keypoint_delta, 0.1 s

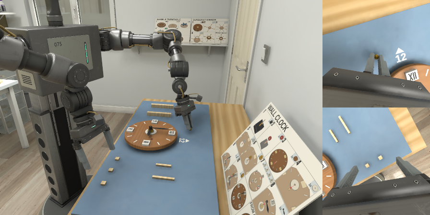R -206 446 609, 29 95 -15, -47 0 -88, 110. L 142 521 951, 26 94 -22, -63 0 -77, 13. Camera 566, 0 40 92, 100 0 0

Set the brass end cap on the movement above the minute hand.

R500500500 L471471493507500509491500490
